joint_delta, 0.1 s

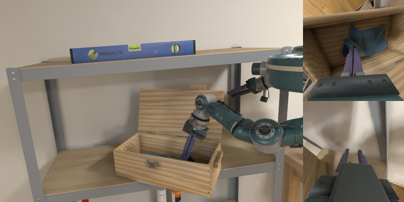R joints 66 60 -57 119 -152 69 -83, 505 -251 235, 91 -6 -40, -29 -79 -54, 29. L joints 67 19 -37 59 36 -93 -65, 527 215 92, 35 4 -93, 93 10 36, 2. Torso joints 726. Camera 121 933 510, 59 -77 -23, -80 -60 -7

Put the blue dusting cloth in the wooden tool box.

L483494499499511474511498
